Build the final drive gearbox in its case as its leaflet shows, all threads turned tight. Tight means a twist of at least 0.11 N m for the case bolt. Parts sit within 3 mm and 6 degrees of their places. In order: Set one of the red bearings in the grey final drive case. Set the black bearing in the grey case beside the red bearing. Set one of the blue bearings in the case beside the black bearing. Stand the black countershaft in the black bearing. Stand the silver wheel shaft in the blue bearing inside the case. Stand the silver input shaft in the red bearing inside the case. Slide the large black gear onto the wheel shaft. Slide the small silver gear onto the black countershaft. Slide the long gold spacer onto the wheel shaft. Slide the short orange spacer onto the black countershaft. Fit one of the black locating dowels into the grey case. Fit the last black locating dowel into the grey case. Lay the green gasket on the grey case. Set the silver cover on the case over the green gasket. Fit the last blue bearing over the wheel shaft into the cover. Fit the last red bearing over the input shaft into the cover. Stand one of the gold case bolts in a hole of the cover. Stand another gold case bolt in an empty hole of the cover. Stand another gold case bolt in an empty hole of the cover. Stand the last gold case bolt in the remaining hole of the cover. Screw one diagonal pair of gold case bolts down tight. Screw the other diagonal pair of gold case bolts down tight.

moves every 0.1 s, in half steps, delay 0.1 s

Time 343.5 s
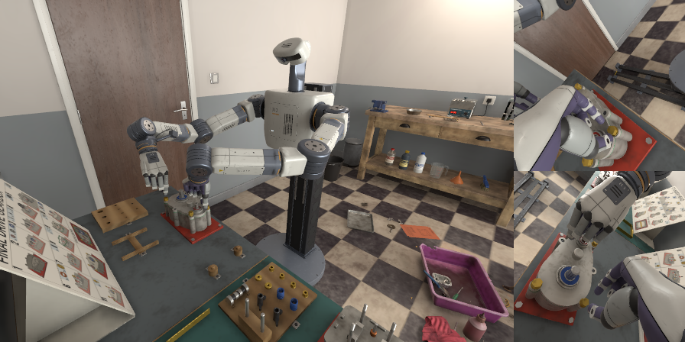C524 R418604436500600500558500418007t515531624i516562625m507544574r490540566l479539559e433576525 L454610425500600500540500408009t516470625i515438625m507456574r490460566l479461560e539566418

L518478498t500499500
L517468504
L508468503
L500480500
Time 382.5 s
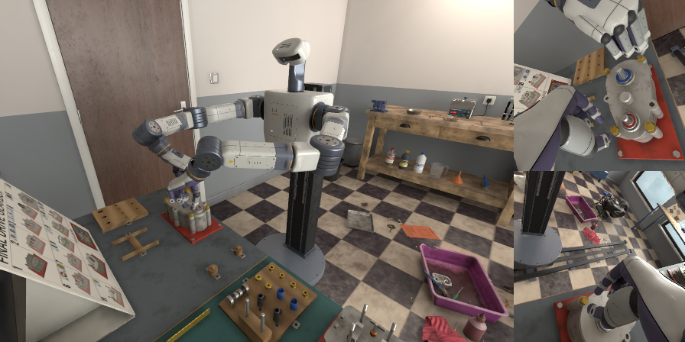C524 R434604452500600500600500502007t515531625i515562626m507544574r490540566l479539559e430559524 L446604413500600500592500461007t515469625i516438625m506456574r490460566l479461559e548561413

L503534507500510500500
L499526502
L493516488
L490506476
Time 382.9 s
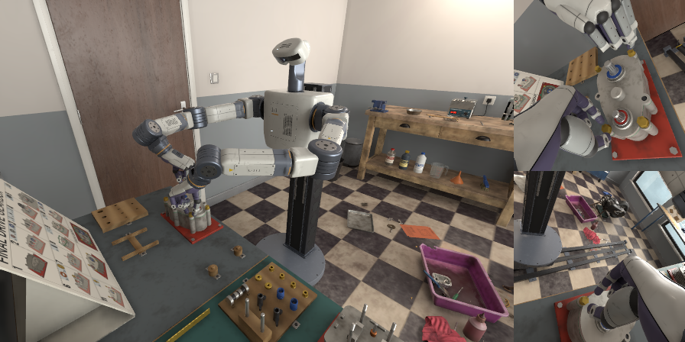C524 R434604452500600500600500502007t515531625i515562626m507544574r490540566l479539559e430559524 L446611413500600500590500456007t515469625i516438625m506456574r490460566l479461559e546565414

L506498477
L525498488
L533500513e537496484
L525500534e533492487
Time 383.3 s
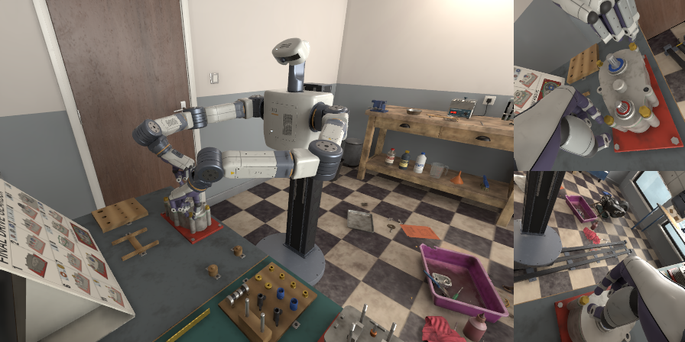C524 R434604452500600500600500502007t515531625i515562626m507544574r490540566l479539559e430559525 L449611410500600500590500456008t515469625i515436626m506456574r490460566l479461559e548565414

L510502548
L495502550i501510498
L475500526500502500500
L460502512i500501500
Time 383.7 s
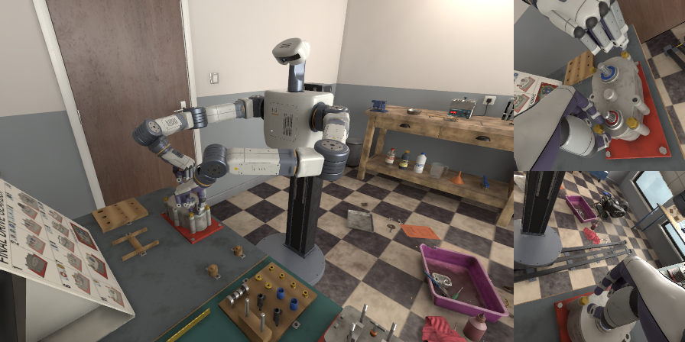C524 R435604451500600500600500502007t515531625i515562626m507544574r490540566l479539559e430559524 L448611418500600500590500456007t515469624i515438625m507456574r490460566l479461559e549564413

L461502483i500499500
L470502465
L494500459
L513500460t492496499
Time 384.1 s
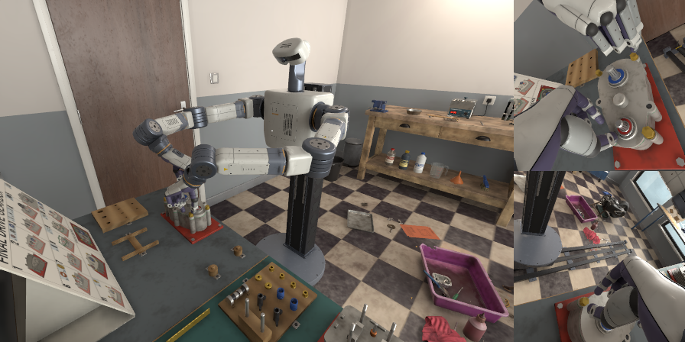C524 R435604452500600500600500502007t515531625i515562626m507544574r490540566l479539559e430559525 L443610414500600500589500455009t526471625i515438625m506456574r490460566l479461559e543565416

L517496478t487497499
L514486505
L507468515500492500500t498500500
L504464508500486500500t501501500
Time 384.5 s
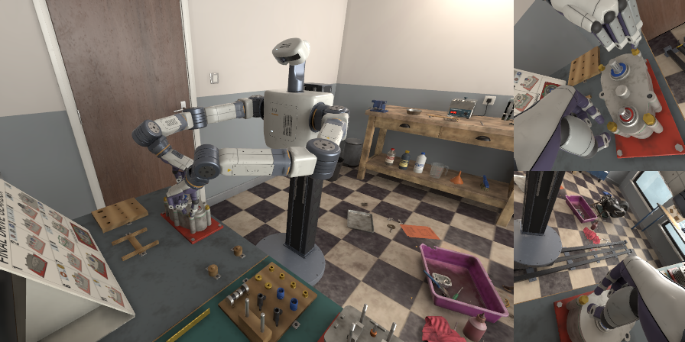C524 R434605451500600500600500502007t515531625i515562626m507544574r490540566l479539559e430559524 L446608412500600500590500455006t514468624i515438625m506456574r490460566l479461559e546564414

L502478501500488500500
hold
L498502499500500500500
hold
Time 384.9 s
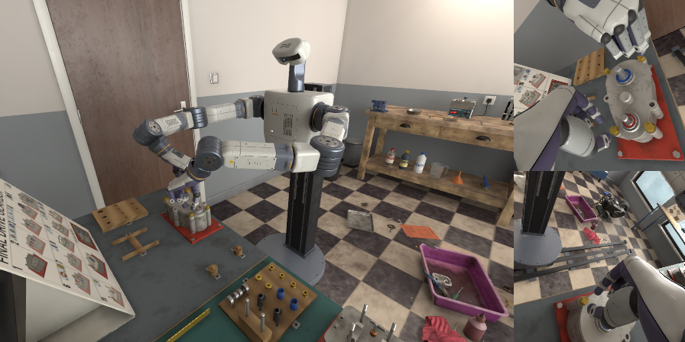C524 R434604451500600500600500502007t515531625i515562626m507544574r490540566l479539559e430559525 L446604412500600500592500462007t515469624i515438625m506456574r490460566l479461559e548562413

L501500503500496500500t500501500i500498500
L502510504500468500500e521488490
L504522505500438500500
L504524505499442502500
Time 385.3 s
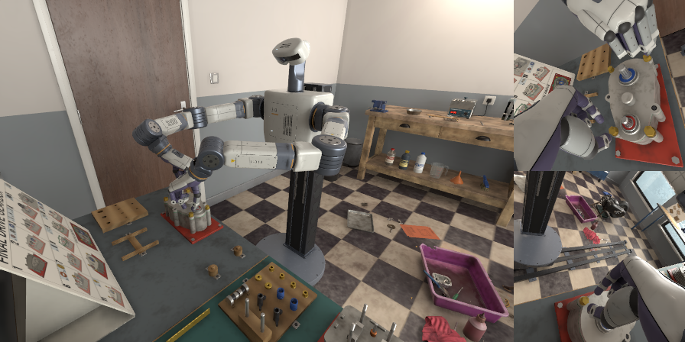C524 R434604452500600500600500502007t515531625i515562626m507544574r490540566l479539559e430559525 L446606413500600500597500476009t515470624i516436625m506456574r490460566l479461559e549561413

L502518504
L499516502500492500500
L500518500
L500514500
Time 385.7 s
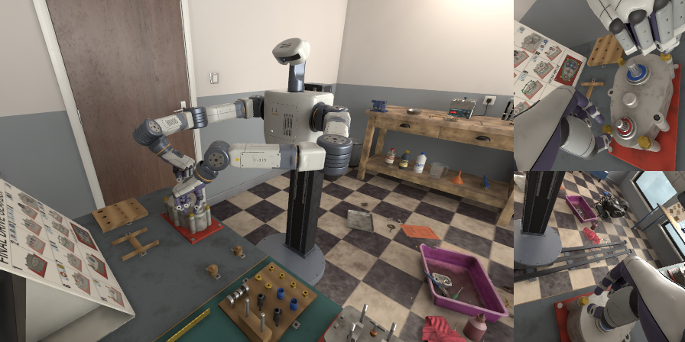C524 R434604452500600500600500502007t515531625i515562626m507544574r490540566l479539559e430559524 L447610414500600500600500496009t515470624i516436625m506456574r490460566l479461559e553560411

hold
hold
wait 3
Lt500496500i500503500
hold
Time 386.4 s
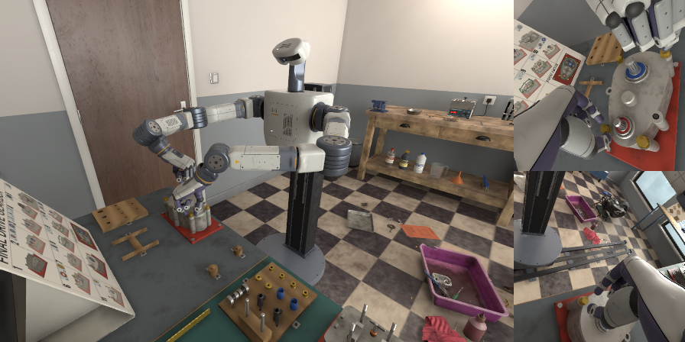C524 R434604452500600500600500502007t515531625i515562626m507544574r490540566l479539559e430559524 L447611414500600500600500496009t515470624i516436625m506456574r490460566l479461559e553561412

Li500503500
L500500500500506500500t500498499
L501500498500528500500t501491497i501508497m500500498r500499498l500499499
L501500498500550500500t501485495i502514495m500500497r500500497l500500497
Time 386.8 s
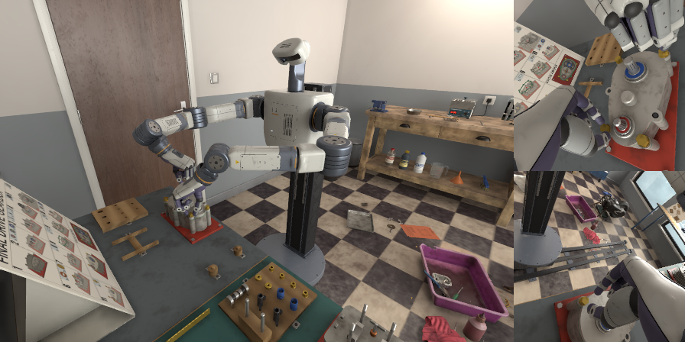C524 R434604452500600500600500502007t515531625i515562626m507544574r490540566l479539559e430559524 L447611414500600499600500492004t515467624i516440625m506456574r490460566l479461559e553561412

L500500500500564500500t502484494i503515494m500500497
L500500500500566500500t501483494i503516494m500500497r500500497l501500497
L499500502500566500500t500484494m500500497r500500497
L499500502500566500500i503517493m500500497l501499498
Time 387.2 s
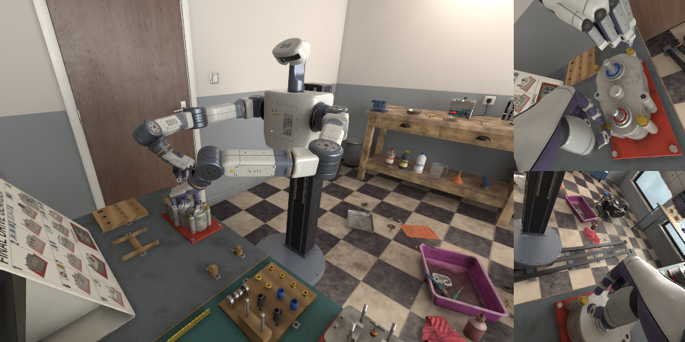C524 R434604451500600500600500502007t515531625i515562626m507544574r490540566l479539559e430559524 L447611413500600500587500450000t518464623i516441624m507456570r490460562l479461556e547565414

L499500502500568500500t498485495m500500497r500500497l500500498
L499502504500564500500t497486495i502515494m500500497l500500498
L499502504500540500500t497487495m500500497r500499497l500500498
Lt497487495i502513495m500500497l500499498
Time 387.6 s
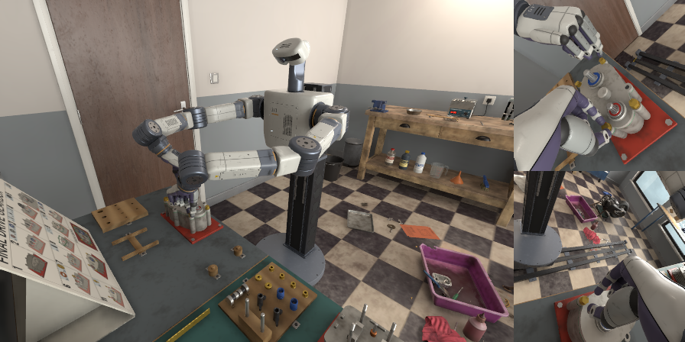C524 R434604451500600500600500502007t515531625i515562626m507544574r490540566l479539559e430559524 L446611413499600500556501417000t516464623i516442624m507456566r490460559l479460553e534565421

L504504501499504497500t502492498i501505499
Lt503494499i501505499m500499498r500499499l500499499
L503508499t503493498i501506498l500499499
L503508499t503494498i501504498r500499499
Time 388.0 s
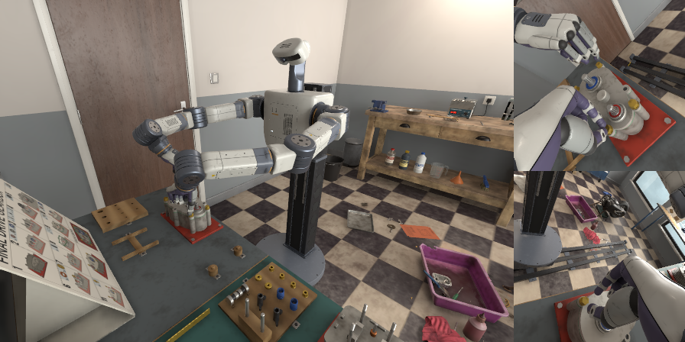C524 R434604452500600500600500502007t515531625i515562626m507544574r490540566l479539559e430559525 L446610414499600501553501415000t513459622i517447623m507455563r490459557l478459551e530564423

Lt503496499i500503499
L503508499498498499500t503499500i499500500m500500502r500500501l500500501
L503506499t502505502i499495502m500500504r500501504l501502506
L502498497498496499500t502509502i499491502m500503508r500501509l501502507e505492493
L502488497498494499500t502510502i499490502m499501508r500501507l500501504
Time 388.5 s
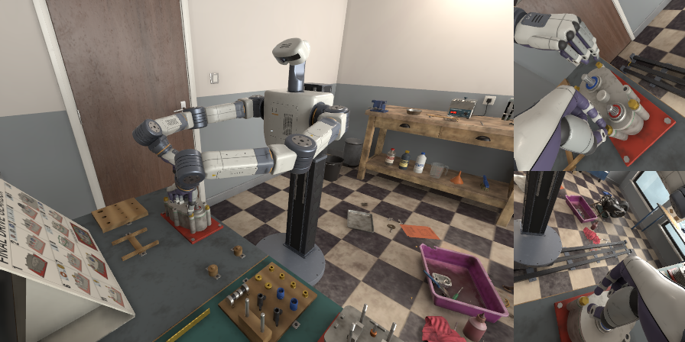C524 R434604452500600500600500502007t515531625i515562626m507544574r490540566l479539559e430559524 L446610414499600501553501415000t513459622i517447623m507455565r490459558l478459553e531564423

L496474495498492499500t501510502l500500502
L492466494498494499500t500504501i499498501m500499503r500500502l500500502
L493474495498496499500t500501500m500500502
L498490499500498500500t500499500
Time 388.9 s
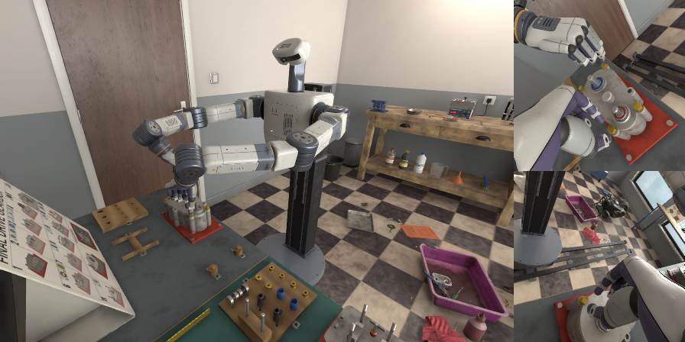C524 R434604451500600500600500502007t515531625i515562626m507544574r490540566l479539559e430559524 L446605413500600500557500418009t515470625i516437625m506456573r490460565l478461558e531561422

hold
hold
R494486501500506500500t500495500i500506500 L506486495t500505500i500495500
R485470507500516500500t500486500i500515500 L516470491500498500500t500514500i500486500
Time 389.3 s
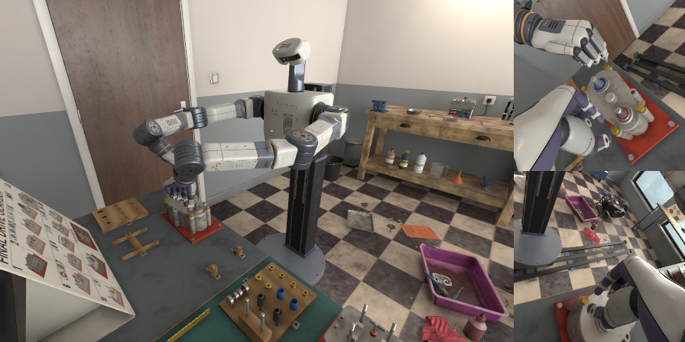C524 R434604451500600500600500502007t515531625i515562626m507544574r490540566l479539559e430559524 L446604413500600500558500418008t515469625i515437626m506457574r490460566l478461559e531560422

R467456516500530500500 L534454482
R449452525500542500500 L554452474500498500500
R432448531500550500500e467474562 L571448464500496500500e572476459
R423446535500554500500e468474568 L580448458
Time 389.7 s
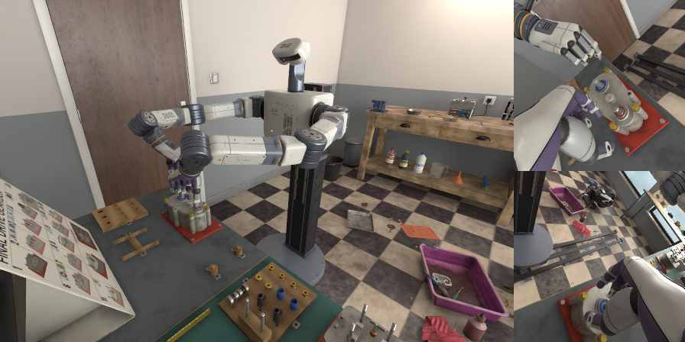C524 R428597454500600500599500483027t515518625i515576626m507544574r490540566l479539559e426556531 L452596410500600500558500419027t515482625i515424626m506457574r490460566l478461559e538558418

R429454533500552500500e474480562 L576454460501496498500
R436466529500546500500e480482554 L567466466501496498500
R451486522500534500500 L550486473
R467504513500522500500 L532504481
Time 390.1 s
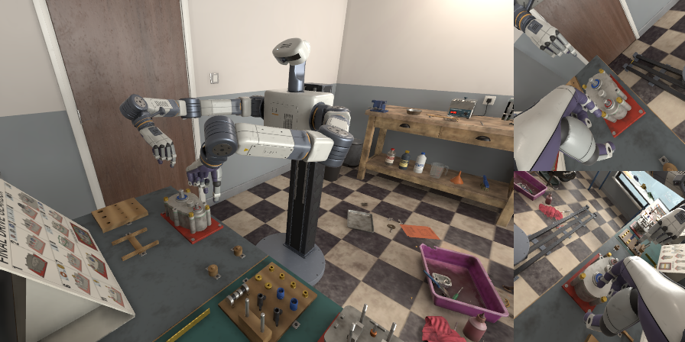C524 R413587461500600500585500448028t515517624i515577626m507544574r490540566l479539559e420552544 L468587402500600500561500421028t515483625i515423626m506457574r490460566l478461559e553553411

R483512508500512500500 L517512490
hold
hold
hold
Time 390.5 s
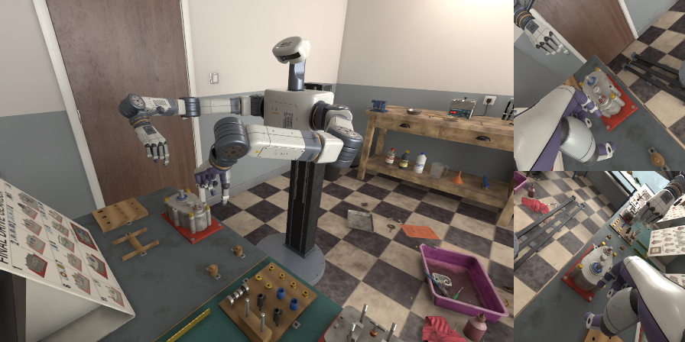C524 R408587463500600500579500439028t515517624i515577626m507544574r490540566l479539559e418552548 L473587399500600500561500421028t515483625i515423626m506457574r490460566l478461559e557554410

hold
hold
hold
R501500498
hold
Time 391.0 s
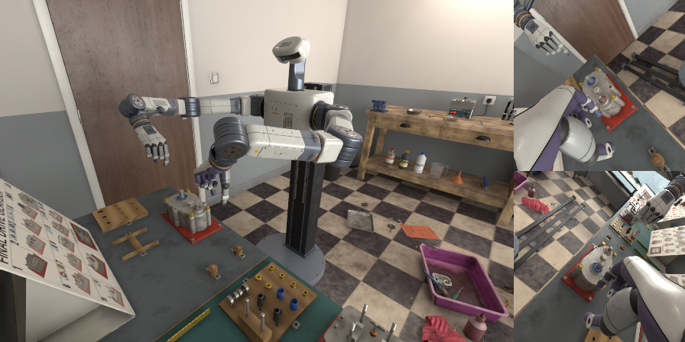C524 R409587463500600500580500439028t515517624i515577626m507544574r490540566l479539559e418552547 L472587399500600500561500421028t515483625i515423626m506457574r490460566l478461559e557554410

hold
hold
hold
hold
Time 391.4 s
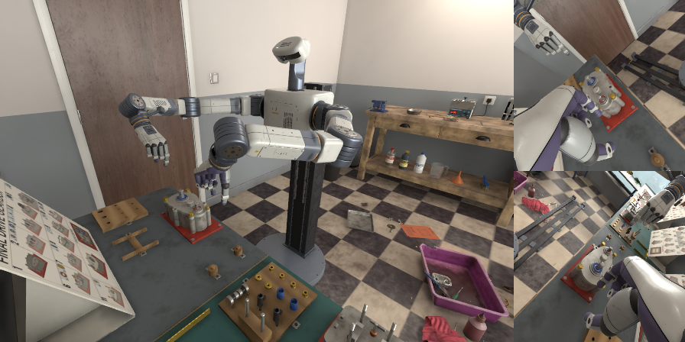C524 R409587463500600500580500439028t515517624i515577626m507544574r490540566l479539559e418552547 L472587399500600500561500421028t515483625i515423626m506457574r490460566l478461559e557554410

hold
hold
hold
hold
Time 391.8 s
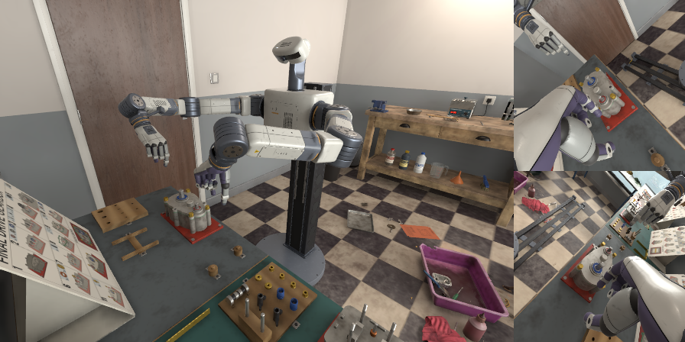C524 R409587463500600500580500439028t515517624i515577626m507544574r490540566l479539559e418552547 L472587399500600500561500421028t515483625i515423626m506457574r490460566l478461559e557554410

done
